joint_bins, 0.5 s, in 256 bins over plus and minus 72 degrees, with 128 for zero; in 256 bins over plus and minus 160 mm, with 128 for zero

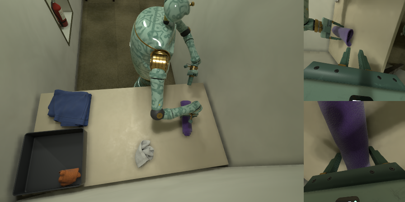R joints 10 51 -23 105 83 -107 143, 361 -371 22, -1 0 -100, -99 -12 1, 82. L joints 46 25 -79 95 99 -40 -121, 355 -84 81, -8 -85 -52, -15 52 -84, 25. Torso joints 385. Base. Camera 20 -831 1186, 3 43 -90, 99 14 10

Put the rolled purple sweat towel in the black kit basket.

128 128 128 128 128 128 128 167 128 128 128 128 128 128 128 57 128 128 128 128
